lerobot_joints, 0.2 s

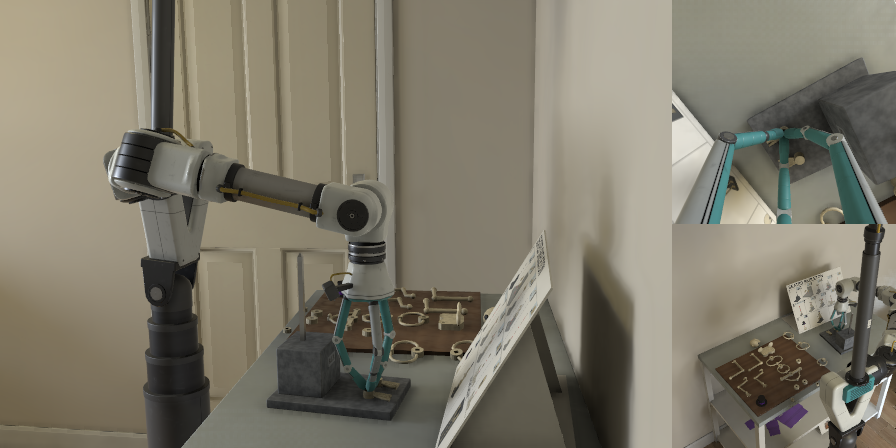R joints 112 58 -123 65 -74 77 62, 615 -469 41, -1 0 -100, -50 86 1, 1, tips 0 -8 199, 6 4 200, -6 3 200. Torso joints 291. Camera 897 -1583 485, -28 95 -16, 96 28 -3
{"j1.pos": 111.5, "j2.pos": 58.2, "j3.pos": -122.9, "j4.pos": 65.1, "j5.pos": -74.0, "j6.pos": 77.3, "j7.pos": 62.4, "grip.pos": 1, "thumb_x.pos": 0.0, "thumb_y.pos": -7.6, "thumb_z.pos": 199.0, "index_x.pos": 5.6, "index_y.pos": 3.6, "index_z.pos": 199.5, "middle_x.pos": -5.5, "middle_y.pos": 3.4, "middle_z.pos": 199.6, "t1.pos": 291.3}

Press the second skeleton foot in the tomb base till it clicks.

{"j1.pos": 110.2, "j2.pos": 58.1, "j3.pos": -122.9, "j4.pos": 64.4, "j5.pos": -73.9, "j6.pos": 76.5, "j7.pos": 61.9, "grip.pos": 0, "thumb_x.pos": 0.0, "thumb_y.pos": -4.2, "thumb_z.pos": 199.0, "index_x.pos": 2.2, "index_y.pos": 1.5, "index_z.pos": 199.3, "middle_x.pos": -3.0, "middle_y.pos": 1.9, "middle_z.pos": 199.3, "t1.pos": 291.2}
